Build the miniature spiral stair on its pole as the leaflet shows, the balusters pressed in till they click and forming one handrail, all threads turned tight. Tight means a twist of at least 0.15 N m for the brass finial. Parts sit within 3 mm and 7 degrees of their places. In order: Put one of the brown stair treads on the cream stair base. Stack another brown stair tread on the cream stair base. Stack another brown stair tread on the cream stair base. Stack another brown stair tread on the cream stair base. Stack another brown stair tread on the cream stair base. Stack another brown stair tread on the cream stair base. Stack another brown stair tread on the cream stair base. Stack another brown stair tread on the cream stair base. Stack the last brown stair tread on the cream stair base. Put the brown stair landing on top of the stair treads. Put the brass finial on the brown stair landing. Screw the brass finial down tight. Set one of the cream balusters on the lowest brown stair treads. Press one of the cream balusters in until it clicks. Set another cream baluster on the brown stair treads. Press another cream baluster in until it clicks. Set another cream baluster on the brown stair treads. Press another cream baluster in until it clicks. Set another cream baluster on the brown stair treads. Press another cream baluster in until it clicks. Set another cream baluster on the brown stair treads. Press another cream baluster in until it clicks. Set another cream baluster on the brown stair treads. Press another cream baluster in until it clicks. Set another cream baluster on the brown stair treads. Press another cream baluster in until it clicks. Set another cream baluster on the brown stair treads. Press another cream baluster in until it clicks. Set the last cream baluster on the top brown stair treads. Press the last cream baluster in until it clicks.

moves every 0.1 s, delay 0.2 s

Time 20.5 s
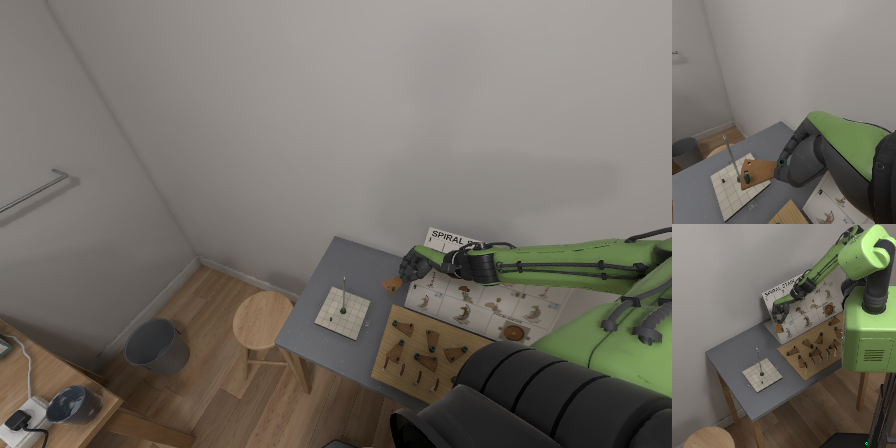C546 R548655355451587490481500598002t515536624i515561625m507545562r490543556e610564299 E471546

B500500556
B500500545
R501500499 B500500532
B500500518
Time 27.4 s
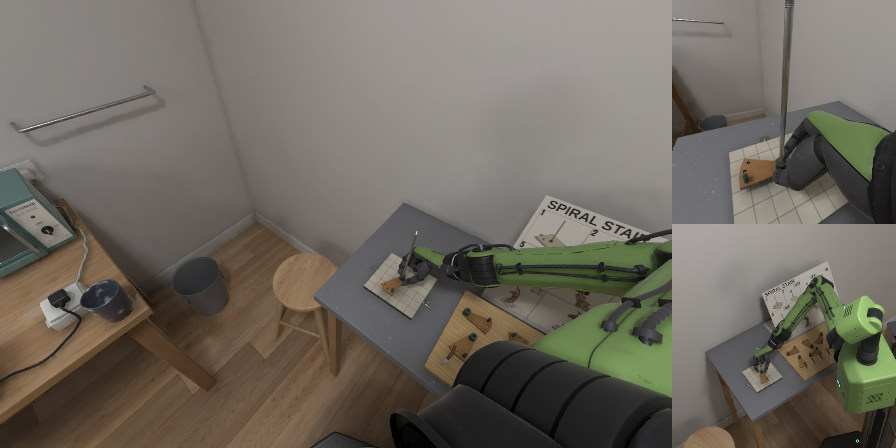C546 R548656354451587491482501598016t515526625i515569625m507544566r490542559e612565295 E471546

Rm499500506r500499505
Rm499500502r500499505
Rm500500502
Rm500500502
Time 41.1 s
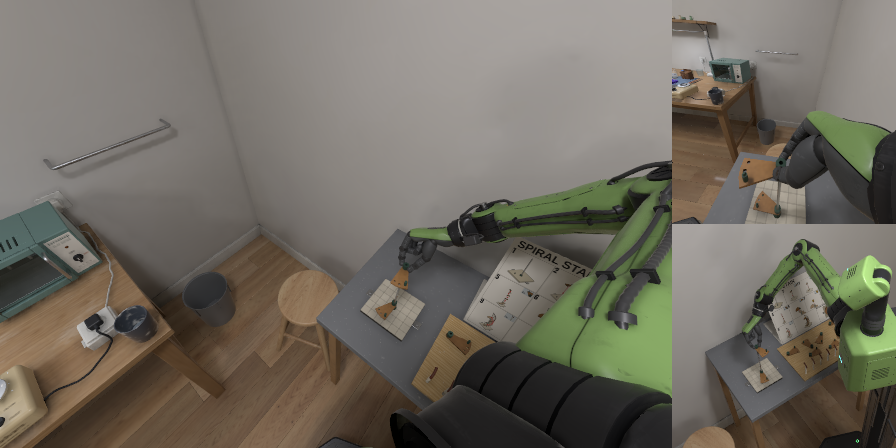C546 R548643355463587468433499574003t516534625i516559625m507545562r490543556e604550309 E471546

R500515500e500515500
R500521500e500520500
R500526500e500523500
R500528500e501524499
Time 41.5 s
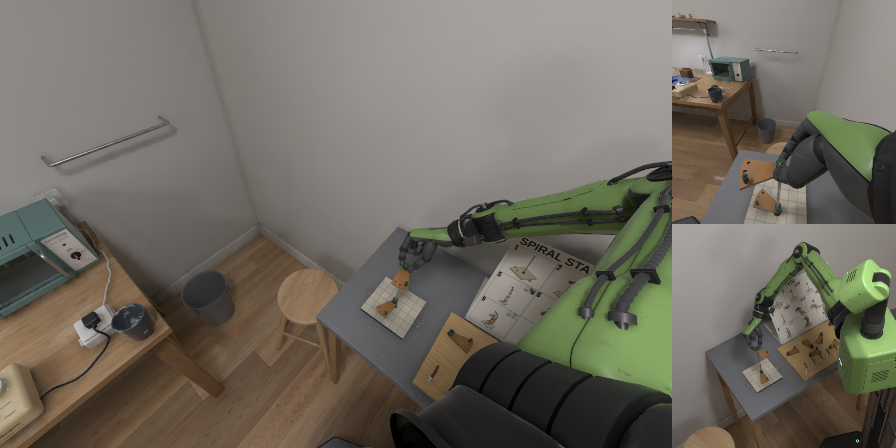C546 R548643355463587468433499574003t515534625i516559625m507545562r490543556e604550309 E471546

R499527501e501524499
R499526501e500523500
R499524501e500522500
R499525501e500523500
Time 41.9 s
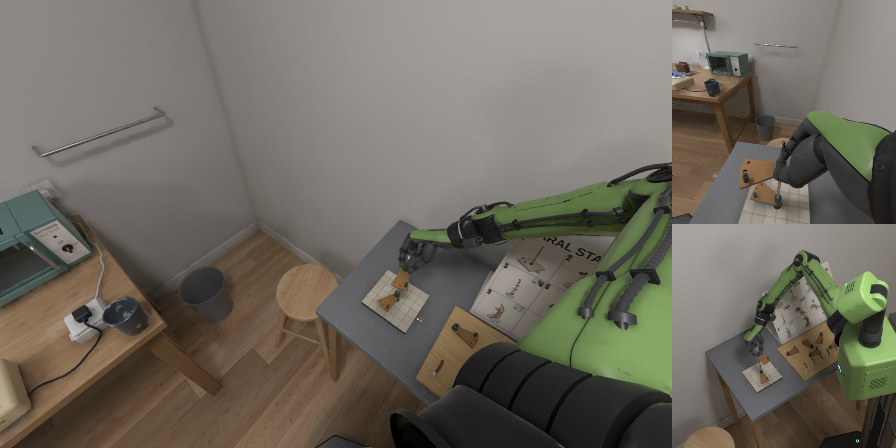C546 R548644355464588469433499575003t515535625i516560625m507545562r490543556e604549309 E471546

R499524501e500523500
R499524501e500523500
R499524501e500523500
R500524501e500522500
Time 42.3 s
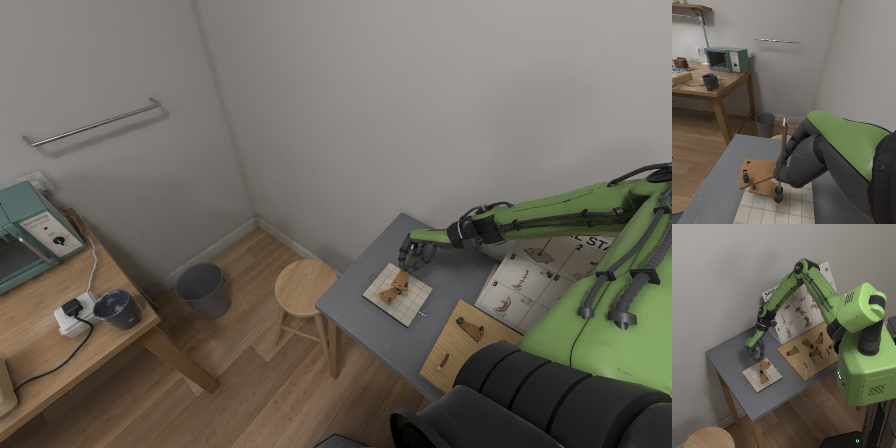C546 R548644355463588469433499574003t515535625i516560625m507545562r490543556e604551309 E471546

R500525501e500523500
R499525501e500523500
R499522501e500522500
R499517501e499520501
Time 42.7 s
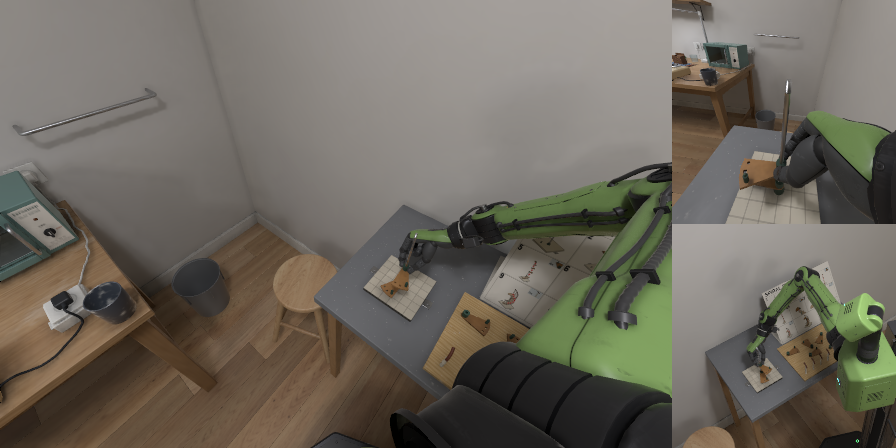C546 R548644355464588469433499574003t515535625i516560625m507545562r490543556e604551309 E471546

R500510501e499512501
hold
hold
R500500499499501500500
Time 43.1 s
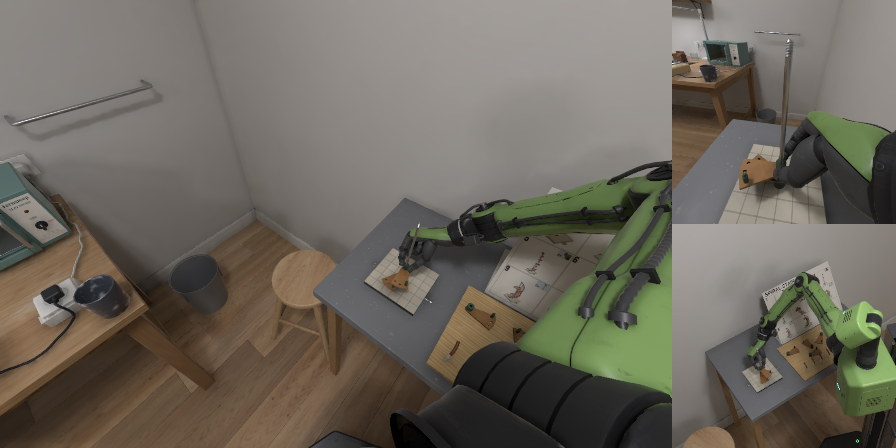C546 R548643355463587468433499574003t515534625i516559625m507545562r490543556e604550309 E471546

R500500499498501500500
R500500500498501500500
hold
hold
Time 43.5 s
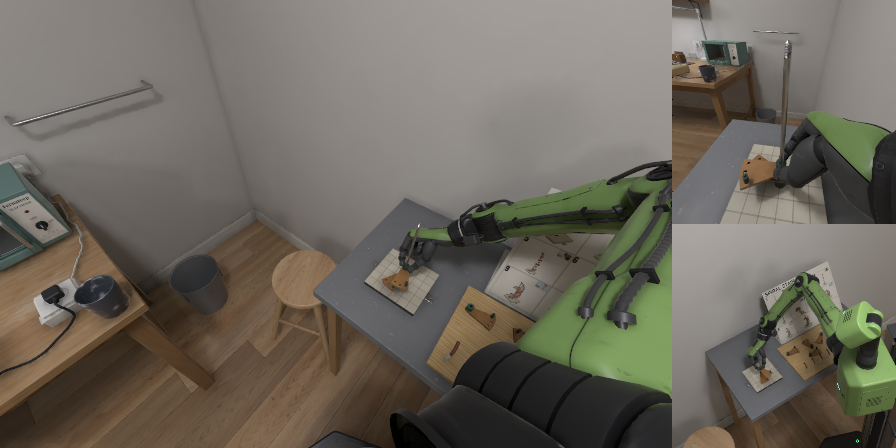C546 R548643355463587467434500575003t515535625i516559625m507545562r490543556e604550310 E471546

hold
R500504500e501505499
R500508500e501509499
R500508500e500509500
hold
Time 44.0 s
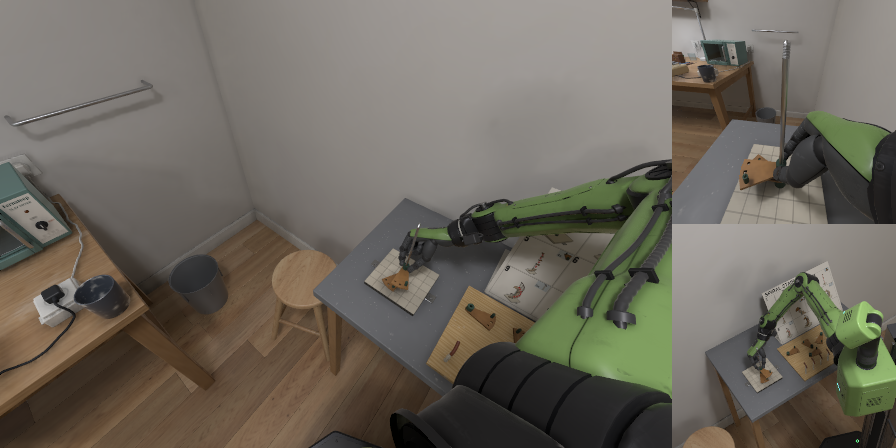C546 R548643355463587467434500575003t515535625i516559625m507545562r490543556e604550310 E471546

hold
hold
hold
Rt500508498i501492498
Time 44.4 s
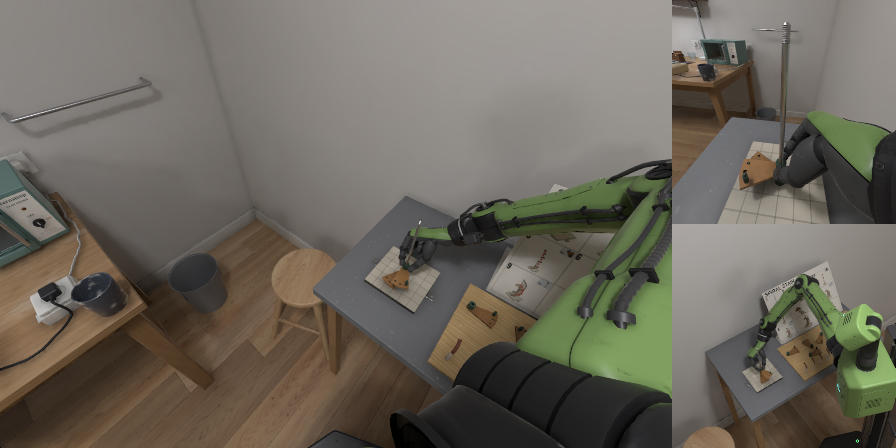C546 R548643355463587467434500575003t515534625i516559625m507545562r490543556e604550310 E471546

Rt500503499i500497499
Rt500499500i500501500
Rt500498500i500502500
Rt500497500i499503500
Rt500496500i499504500
Rt500491500i499508500m500499505r500498504
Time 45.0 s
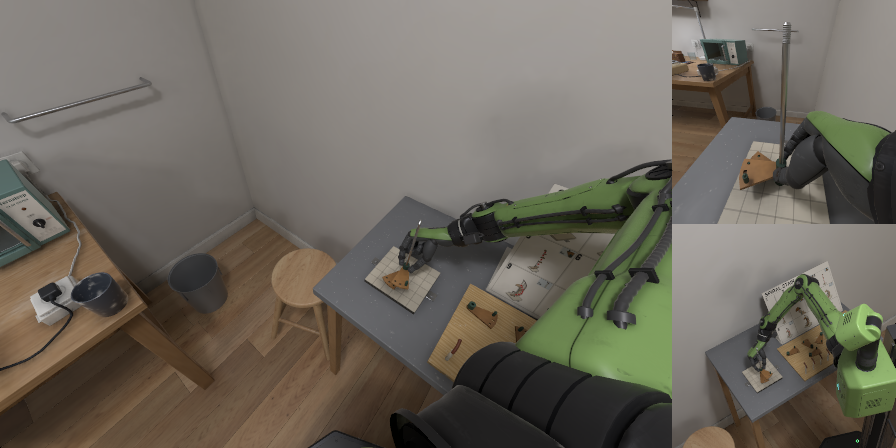C546 R548643355463586467434500575006t515532625i515562626m507545562r490543556e604550310 E471546

Rt500493500i500506500m500499504r500497506
Rm500499508r500498507
Rm500500504r500499506
Rm500500502r500500504
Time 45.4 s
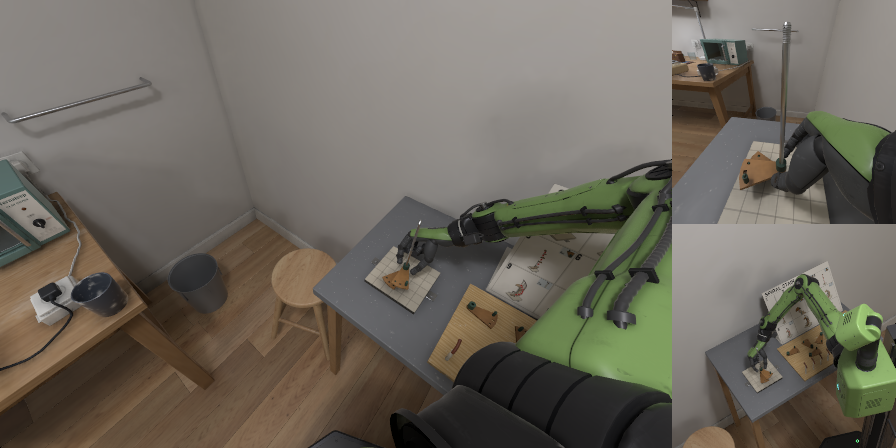C546 R548643355463586467434500575017t515524625i515569626m507544567r490541561e604550310 E471546

Rm500500502r500500503
hold
hold
R505492505499499502500m500500502
R510485510497497503500m499500502
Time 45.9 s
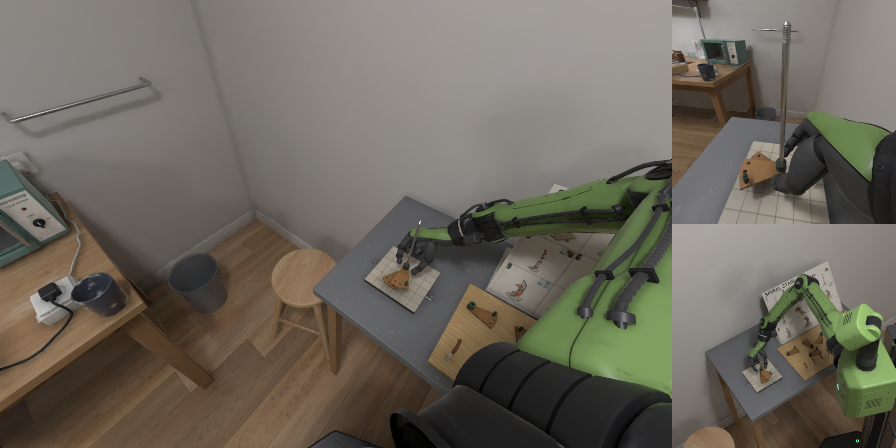C546 R548643355463586467434500575017t515524625i515569626m507544571r490541566e604550310 E471546

R512482512497497503500
R511483510498498503500m500500502
R507489506499498502500
hold
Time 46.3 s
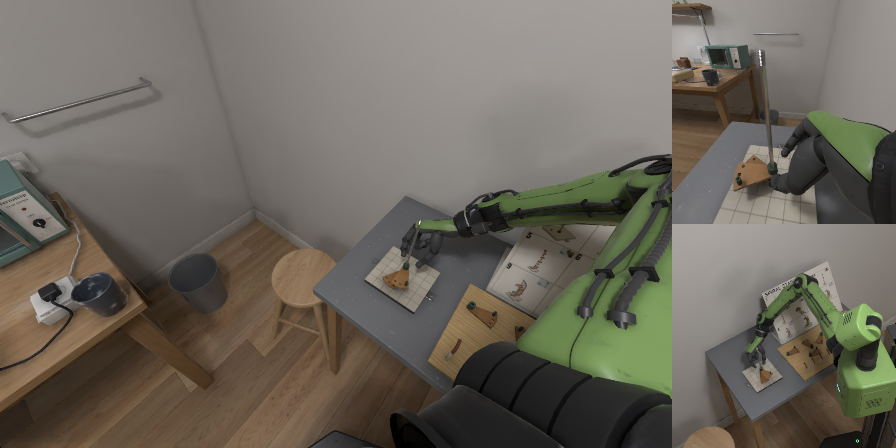C546 R552637359460584463431500573017t515524625i515569626m506543573r490541566e603548311 E471546

hold
hold
R500498500
R500492500e500493500
R500484500e500484500
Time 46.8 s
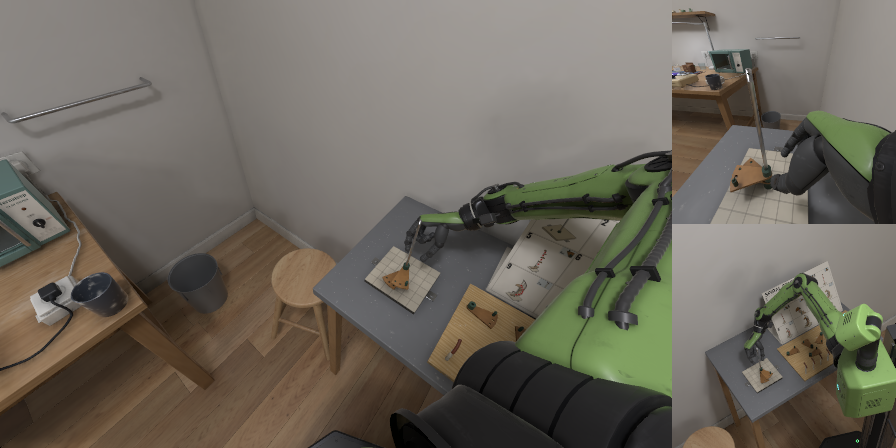C546 R553635360460583461430500572017t515524625i515569626m507543574r490541566e602548311 E471546

R499477499e500478500
R499473499e500476500
R500471499e499476501
R501473499e499476501
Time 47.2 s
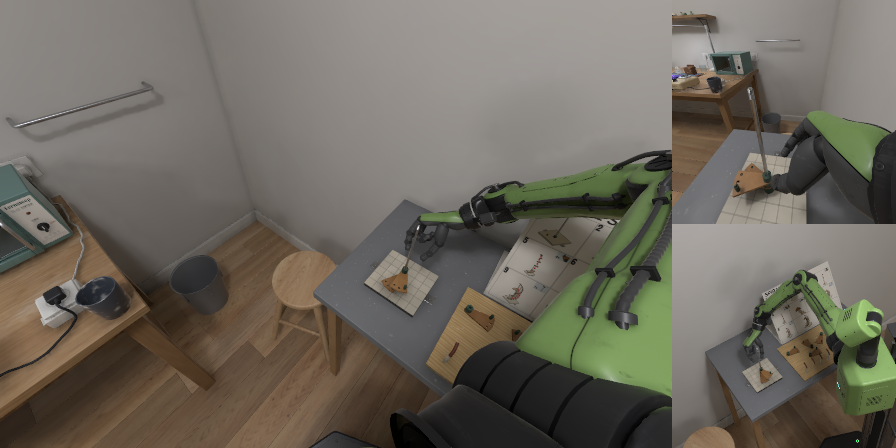C546 R553635360460583461430500572017t515524625i515569626m507543574r490541566e602546311 E471546

R500476499500501499500e500477500
R500476498e500477500
R500476498e500478500
R500478498e500478499
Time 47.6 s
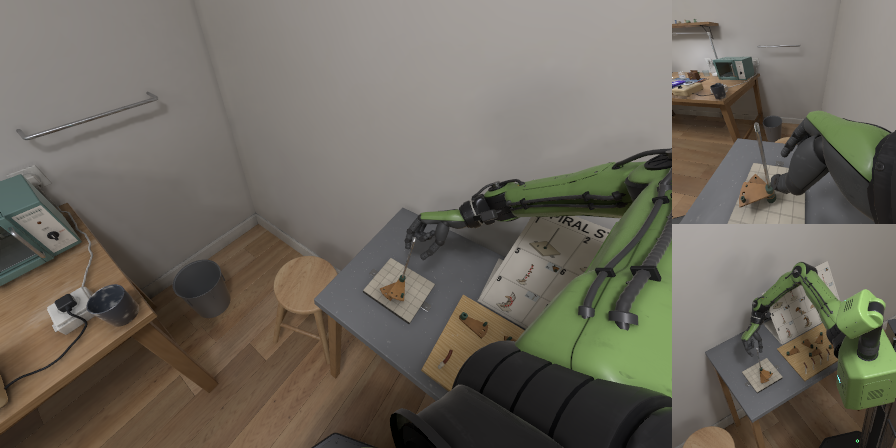C546 R553634360460583461430500572017t515524625i515569626m507543574r490541566e602546311 E471546

R500483499e501480499
R500491499e501489499
hold
hold
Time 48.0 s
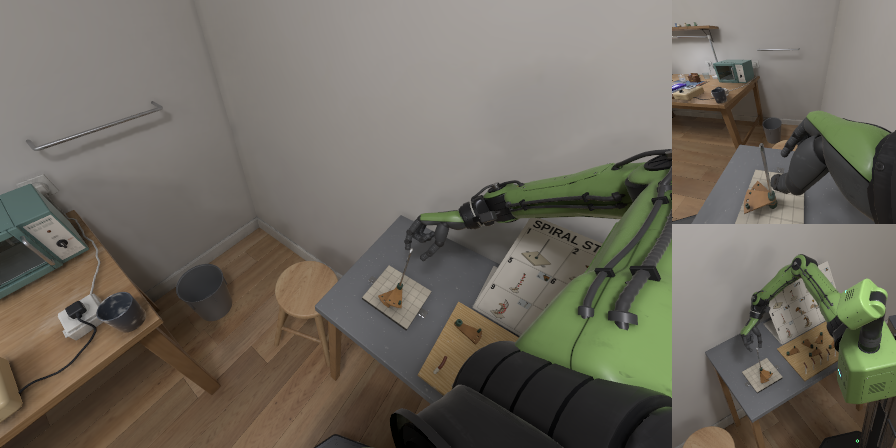C546 R553635360460583461431500572017t515524625i515569626m507543574r490541566e602548311 E471546

hold
hold
R506507496501501500500
R515517491501502499500
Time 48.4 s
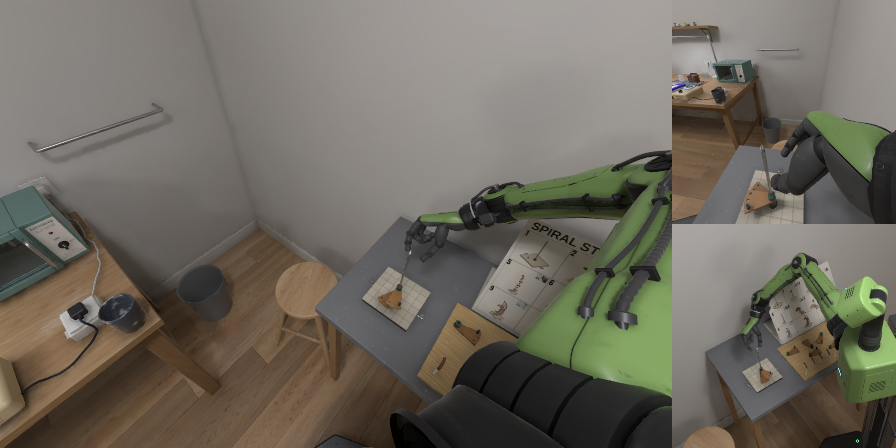C546 R553635360460583461431500572017t515524625i515569626m507543574r490541566e602548311 E471546

R524527485502503499500
R530533479502504498500
R533536475502504498500
R533535473502504497500
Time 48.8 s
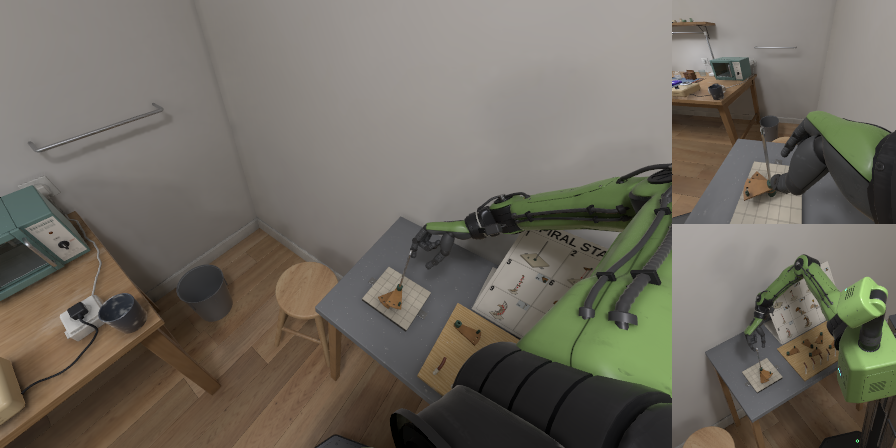C546 R562646354460585465434499575017t515524625i515569626m507543574r490541566e607555305 E471546

R532534472502504496500
R531532470501503496500
R530529469501503495500
R526525471501503496500
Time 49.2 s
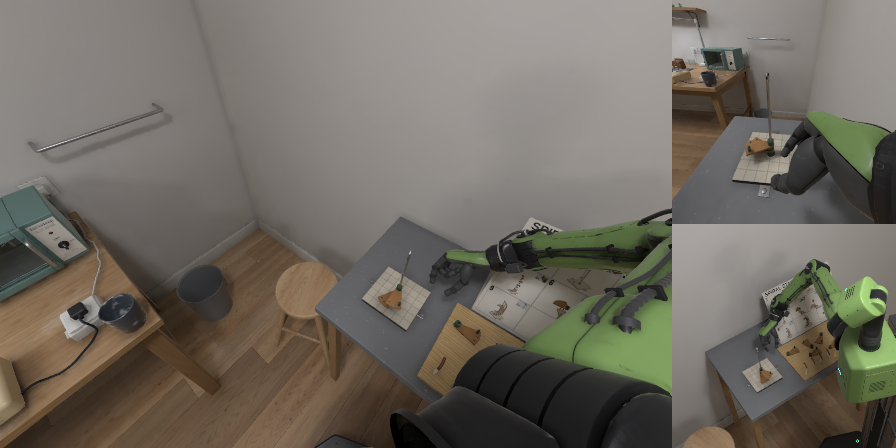C546 R574659344461587469438500578017t515524625i515569626m507543574r490541566e612563296 E471546

R519518477501502497500
R513512485500501497500
R506506493
hold
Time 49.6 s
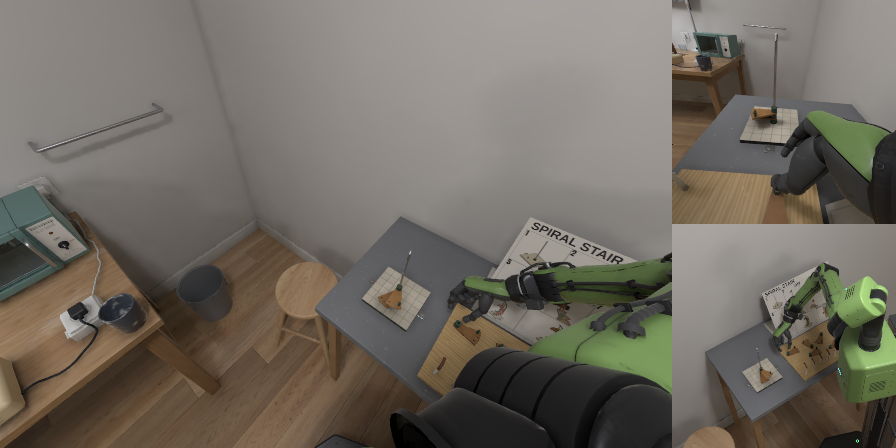C546 R585669333465589472441502580017t515524625i515569626m507543574r490541566e615567289 E471546

R500500500500500500500
hold
hold
R499502500501501499500
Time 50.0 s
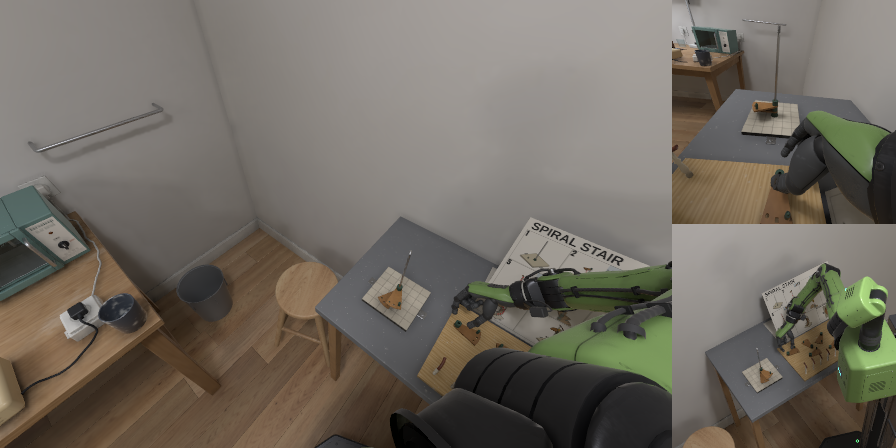C546 R586669332465589472441502581017t515524625i515569626m507543574r490541566e615567288 E471546

R499506500502502497500
R499510499503503495500
R499512499504504494500
R499512499505504495500
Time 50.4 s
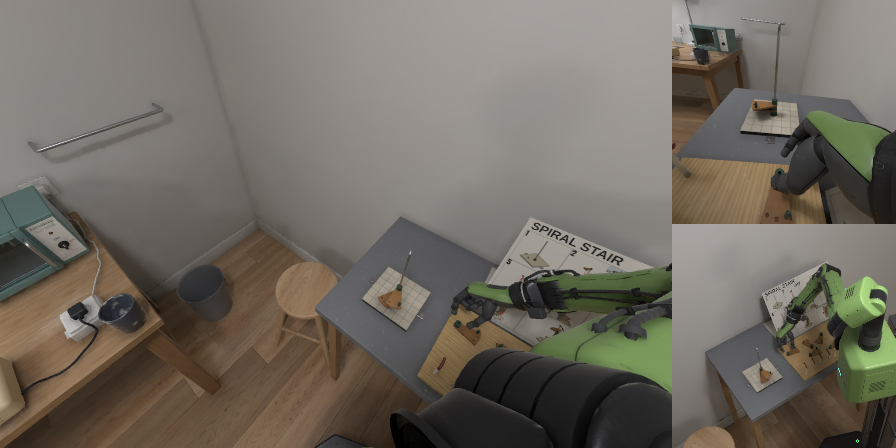C546 R586671332467591474442502582017t515524625i515569626m507543574r490541566e615568287 E471546

R499511499505504496500
R499509499504503497500
R500506499502503498500
R500503500501501499500
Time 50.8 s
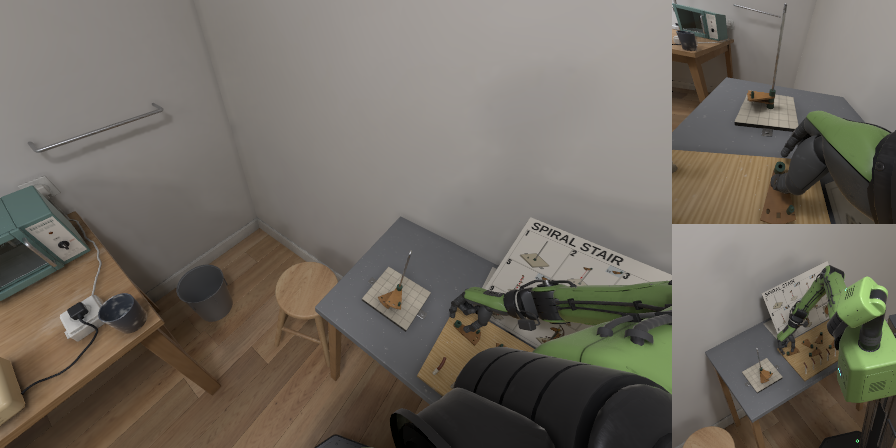C546 R585676332472594482447501585017t515524625i515569626m507543574r490541566e616571283 E471546

hold
hold
R500501500500500499500
R500501500500501499500
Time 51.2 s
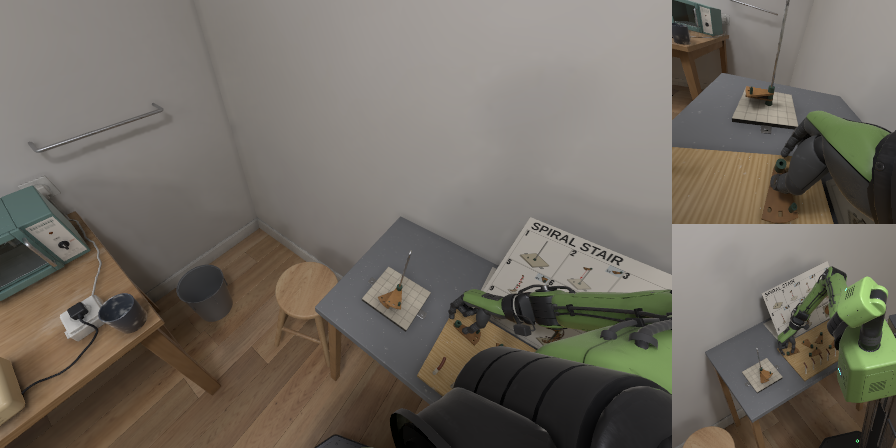C546 R586677332473595484448500586018t515524625i515569626m507543574r490541566e616572282 E471546

Rt500501499
hold
hold
hold
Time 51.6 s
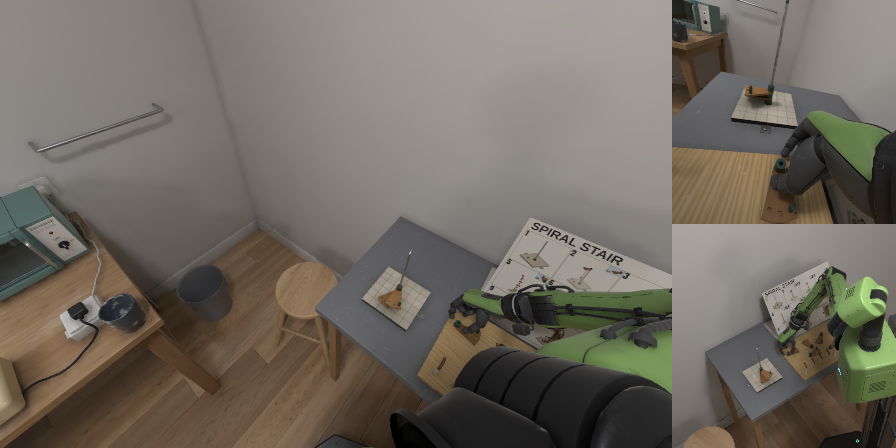C546 R586678333474595483449501586018t515523624i515569626m507543574r490541566e616572282 E471546

R499500499501500500500t500504500i500495500
Ri500494500
Ri500494500
R500501500t499503501i500494500
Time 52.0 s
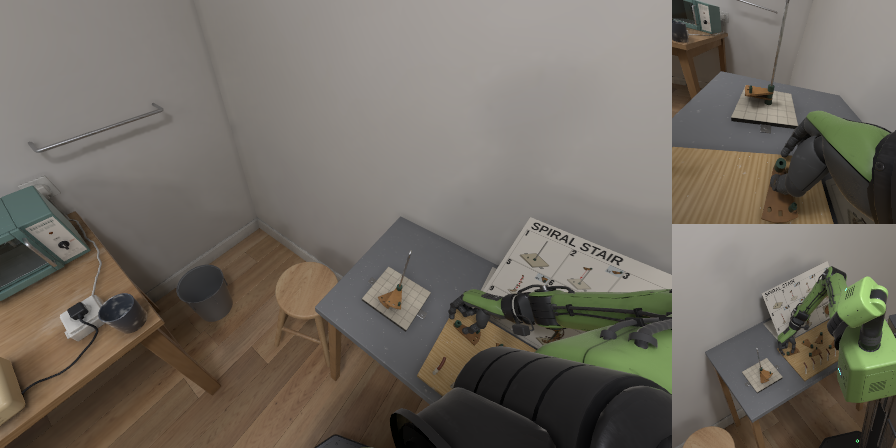C546 R586678332474595484449501586016t515525624i515567626m507543574r490541566e616572282 E471546

Rt499504500i500494500
Ri500494500
Rt499506500i500498500
hold
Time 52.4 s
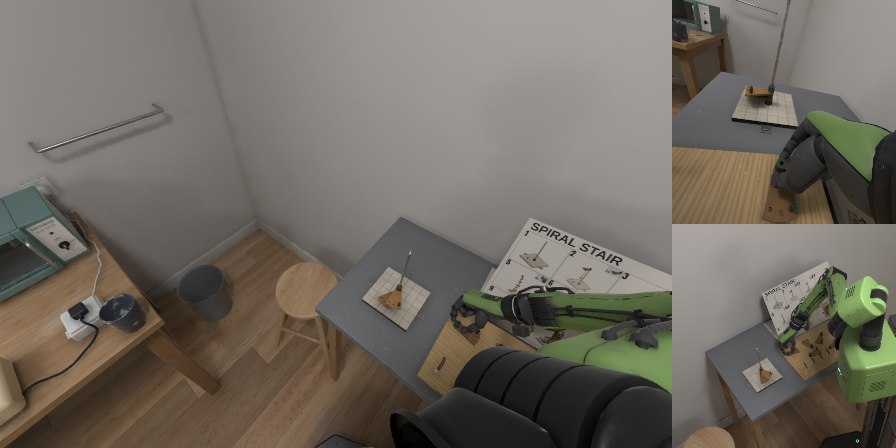C546 R586678332474595484449500586010t516527625i515561626m507543574r490541566e616572282 E471546

Rt499507500
Rt499509499
Rt499510499
Rt499510499
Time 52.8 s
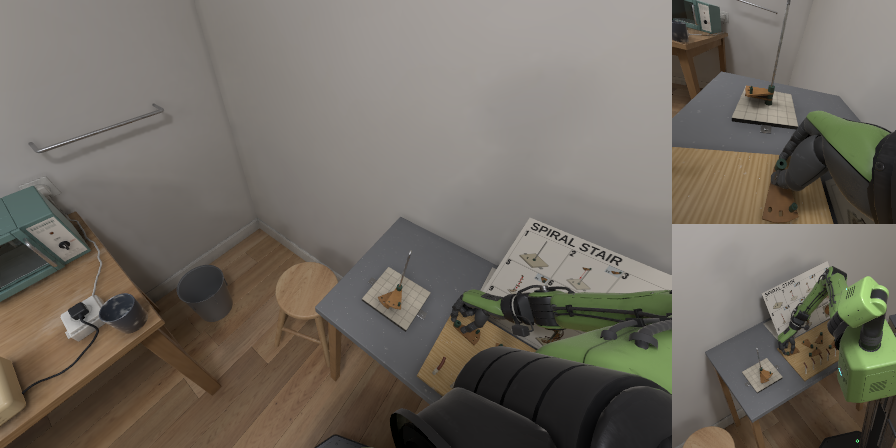C546 R586678333474595484449501586009t516528626i515561626m507544574r490541566e616572283 E471546

Rt499509499
Rt499505498i501494498
Rt499509497i501490497m500500498r500500499
Rt499512496i502485496m500500497r500500497
Ri502487496
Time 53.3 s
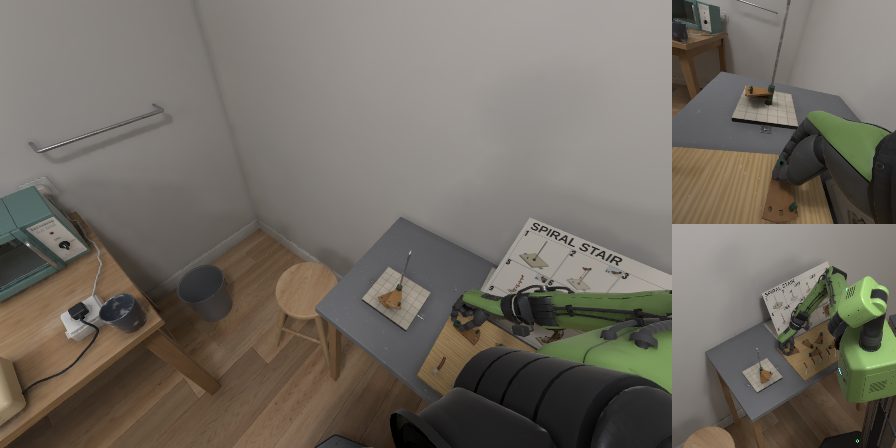C546 R586678333474595484449501586003t516534625i515561626m507544574r490541566e616572282 E471546

Rm500500497r500500497
Rt500512496m500500497r500500497
hold
Rm500500497r500500497
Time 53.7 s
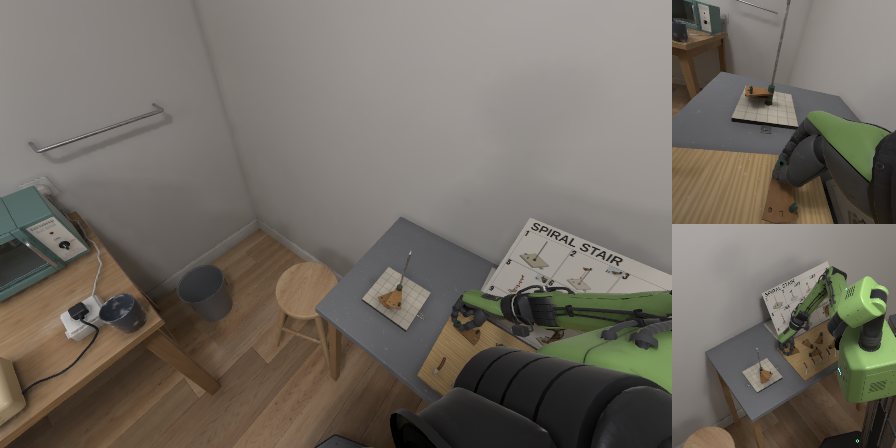C546 R586678332474595484449500586002t516534625i516559626m507544570r490541562e616572282 E471546

hold
R500497500m500500497r500501497
R500491500e500491500
R500484500t500510497i502490497m500500497r500501498e500484500
R500477499t500507498i501493498r500501499e500479501
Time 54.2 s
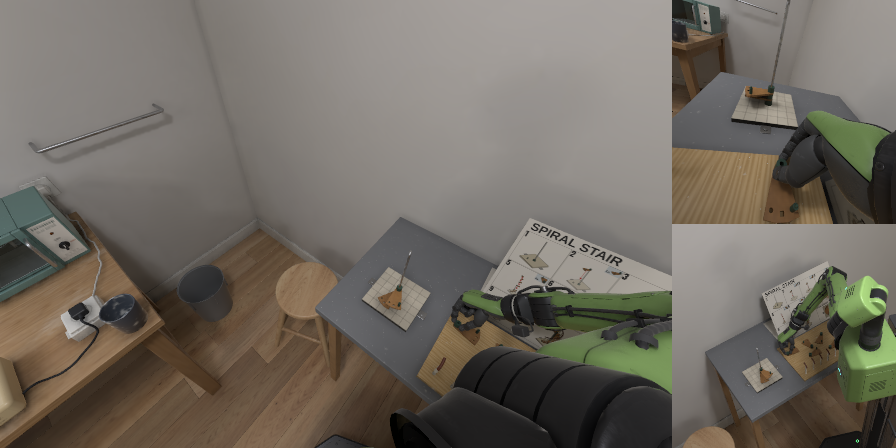C546 R585678332474595484449500586002t516534625i516559626m507544566r490541558e616572282 E471546

R500471499t500506498i501494498m500500499r500501500e500474504
R500470499m500500501r500500502e499474504
R500472499m500500502e500475503
R500474498m500500502r500499502e500477500
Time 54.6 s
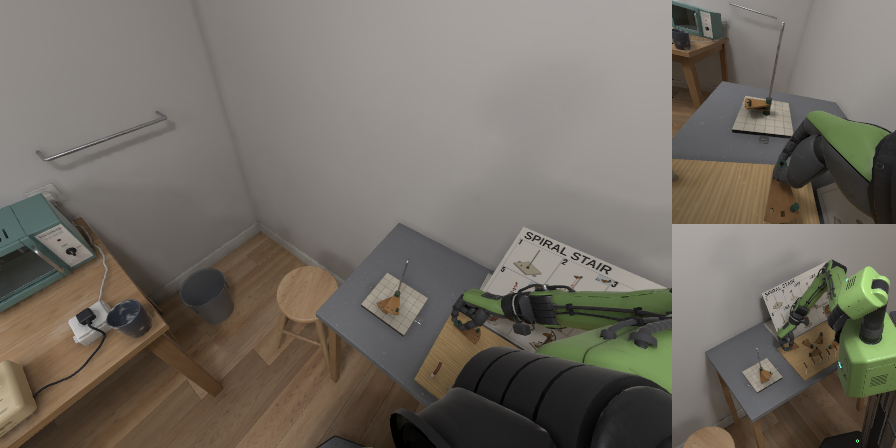C546 R586677333473595483448501586003t516534625i516559626m507544565r490542558e616571283 E471546

R500474498e500477500
R499474498e500477501
R499474498e500477501
R499475498e500477500
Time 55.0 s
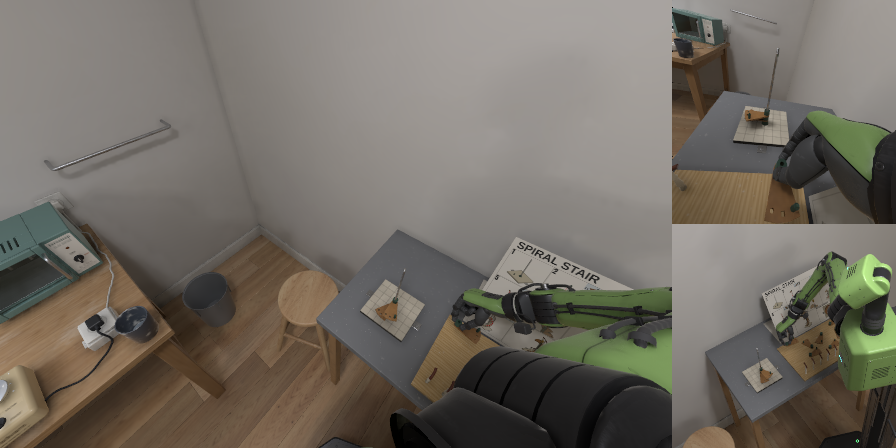C546 R586677333473595483448501585003t516534625i516559626m507544567r490541560e616571283 E471546

R500474498e500477500
R500474499e500477500
R500478499e500479498
R500484498e501484496
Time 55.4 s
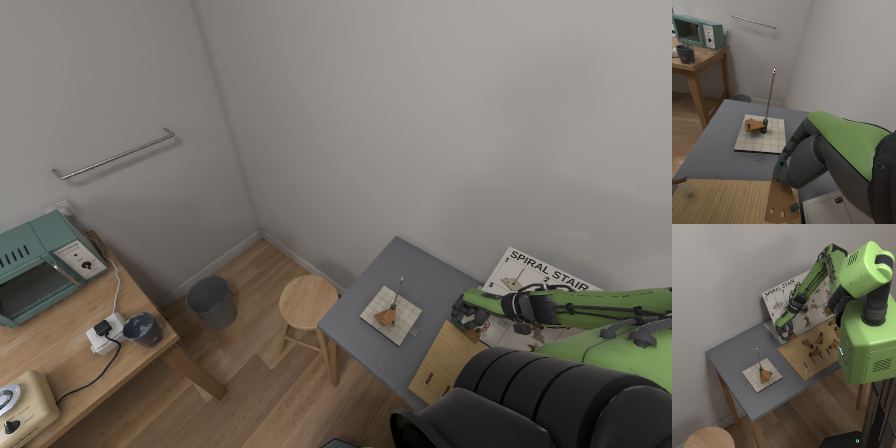C546 R585677333473595483448501586003t516534625i516559626m507544567r490541560e616571283 E471546

R499492498
R500498500t502507498m500500501r500500501
hold
hold
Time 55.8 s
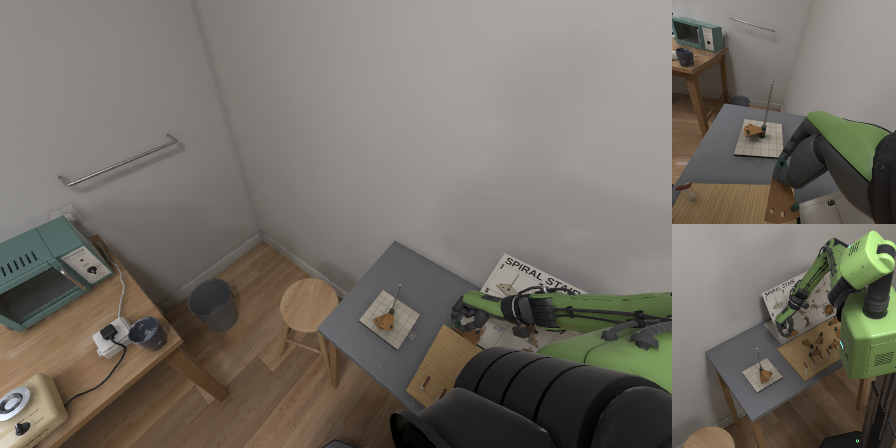C546 R586678332474595484449500586003t516534625i516559626m507544567r490541560e616572282 E471546

hold
R492497507499504499500
R484494515497508498500
R475490524496512496500
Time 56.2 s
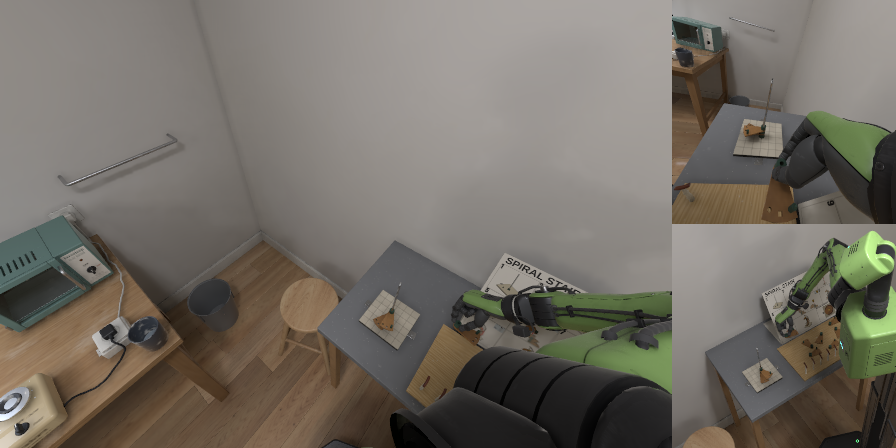C546 R585678333474595484451501587003t517534625i516559626m507544567r490541560e616572282 E471546

R469486529496516495500
R466483528497518495500t500507498i501493498
R466480524499519496500t500508498i501492498r500500499
R466478520501519497500t500509498i501491497m500500499r500500498
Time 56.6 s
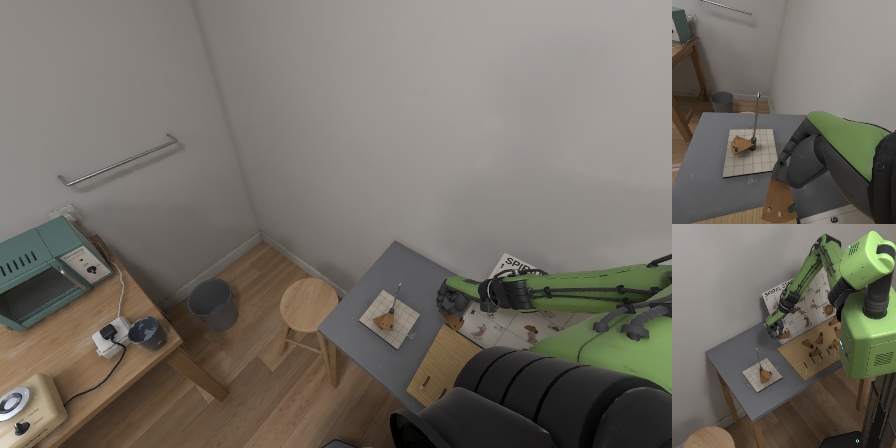C546 R573672344476596484471509595003t517534625i516559626m507544567r490541560e613565292 E471546

R467475517502519498500t501510498i502490497m500500498r500501498
R469474513503519498500t501511497i502489496m500500497r500501498
R470471510505519499500t501512496i502488496r500501498
R473471507506518501500m500501498r500501498
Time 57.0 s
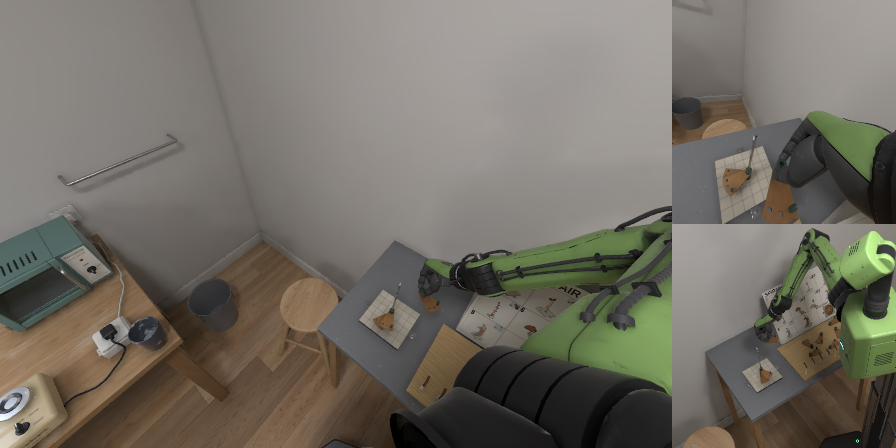C546 R557661352477597494502506600003t517534625i516559626m507544565r490542558e608557304 E471546

R477471504507516502500m500501498
R484477502506512501500
R490484501504508501500
R495492500t501510497i502490497r500500499
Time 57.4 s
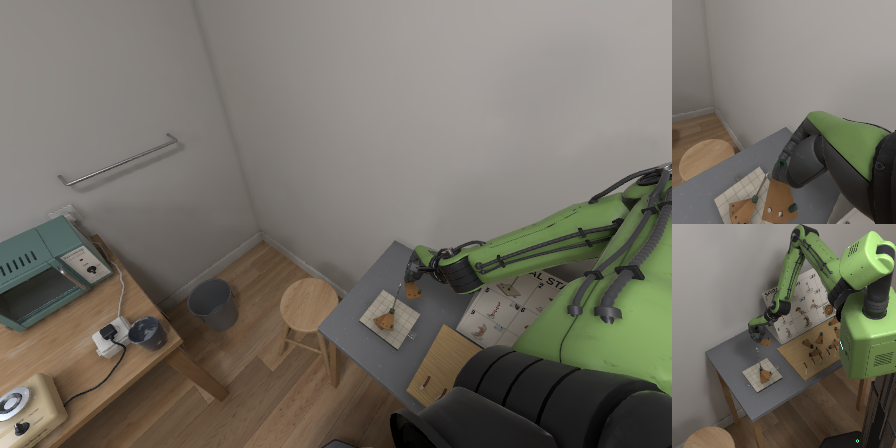C546 R549651354475597507521499598003t517534625i516559626m507545563r490543556e602550312 E471546

Rt501507498i501493498r500499500
Ri501494499m499499502r500499502
R500500500500500500500m499499503r500499503
Rt500506499i501493498m500499504
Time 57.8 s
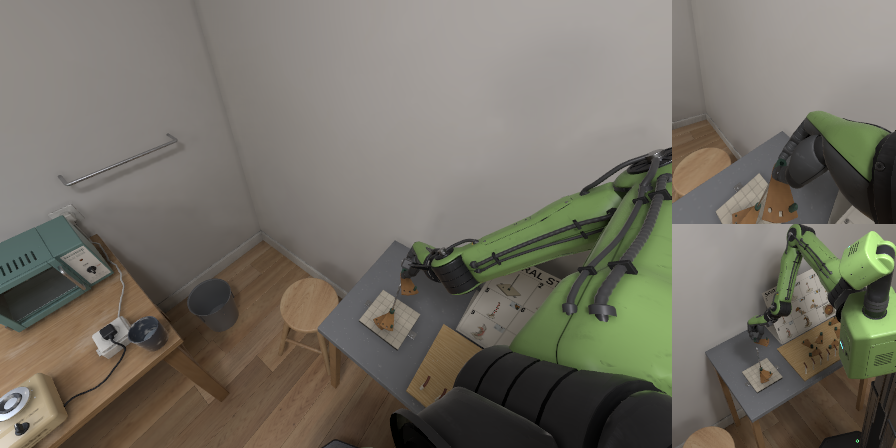C546 R548649354475596509525497597003t517534625i516560626m507545563r490542557e601549313 E471546

Rr500499502
hold
R500505500e501506499
R500513500e501514499
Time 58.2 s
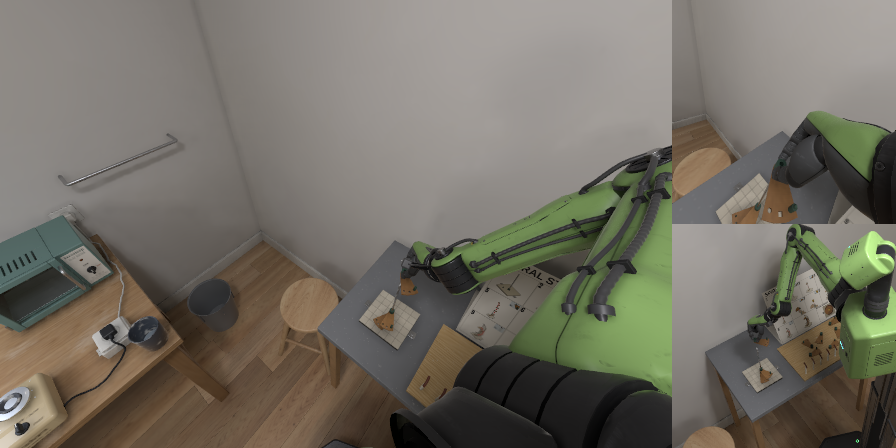C546 R548649354475596509525497597003t517533625i516559626m507544567r490541560e601548313 E471546

R500521500e499520501
R499524500e498521502
R499523500e500523500
R499517500e501519499
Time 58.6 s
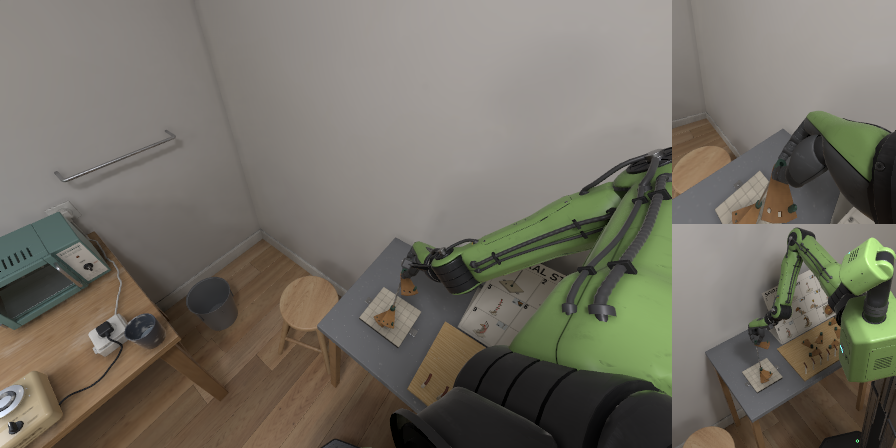C546 R548649354475596509525497597003t517533625i516559626m507544567r490541560e600548313 E471546

R500508499e501509499
Re500502500
hold
hold
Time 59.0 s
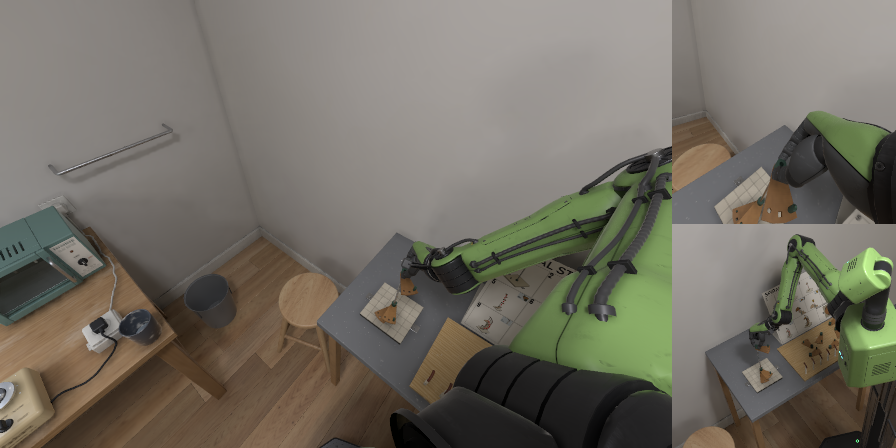C546 R548649354475596510525497597003t517533625i516559626m507544567r490541560e601549313 E471546

hold
R500501500
R500506500e500506500
R499512500e500513500
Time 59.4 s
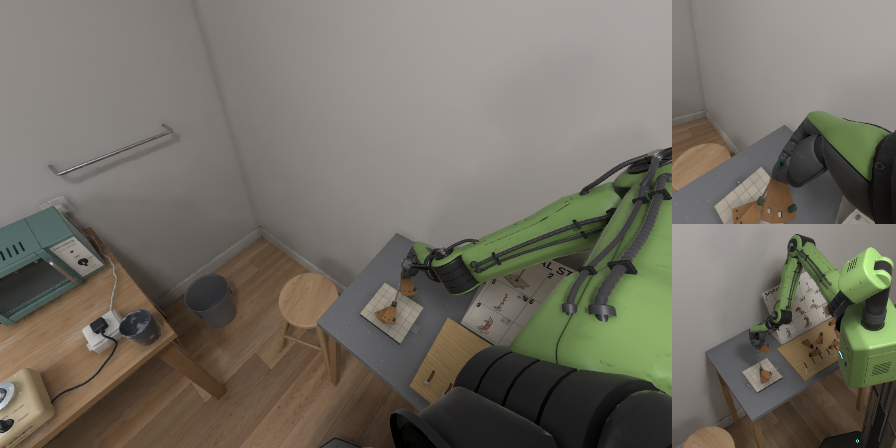C546 R548649354475596509525497597003t517533625i516559626m507544567r490541560e601549313 E471546

R499519500e499519501
R499524500e497519504
R500530500e493519507
R500529500e494519506
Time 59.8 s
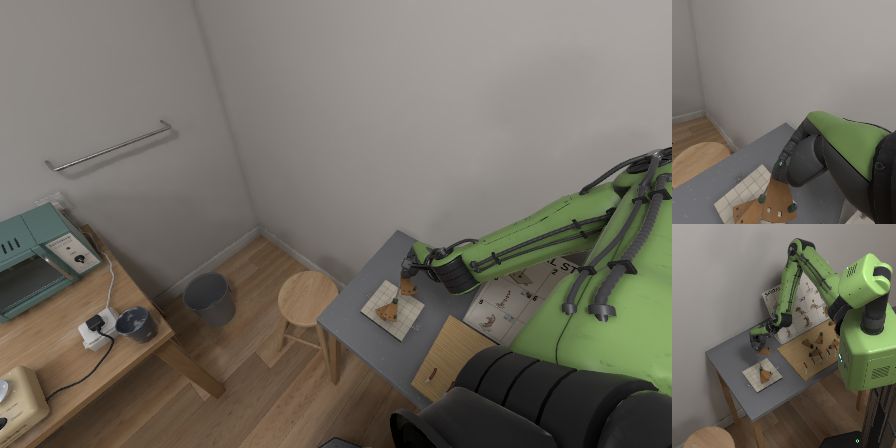C546 R548649354475596509525497597003t517534625i516559626m507544567r490541560e600548313 E471546

R499527500e497521503
R499524500e500523500
R499524499e500523500
R499525499e500522500
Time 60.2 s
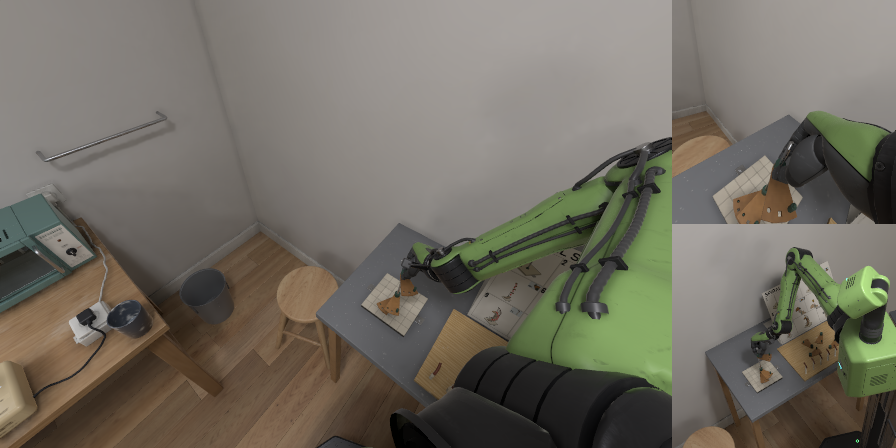C546 R548650354475597508525499597003t517534625i516559626m507544567r490541560e599547315 E471546

R499525500e500523500
R499525500e500523500
R499525500e500523500
R499523500e502524498
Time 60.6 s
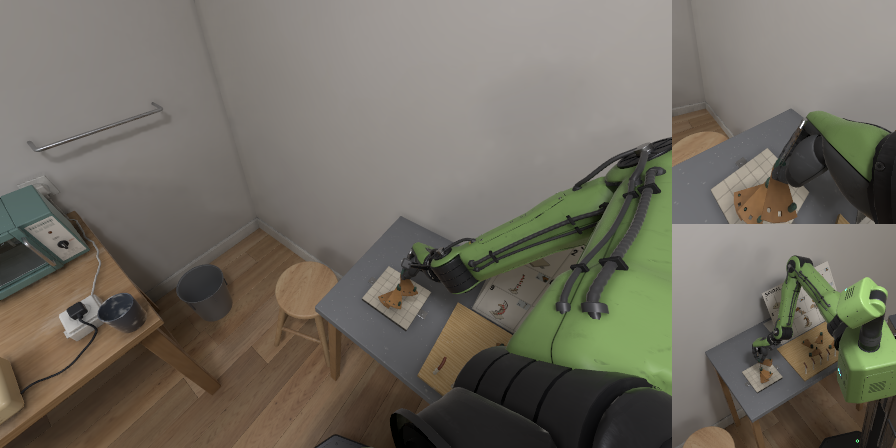C546 R548650354475597508525499597003t517534625i516559626m507544567r490541560e599547315 E471546

R499519500e506526494
R499513500e507522493
R500506499e504510496
hold
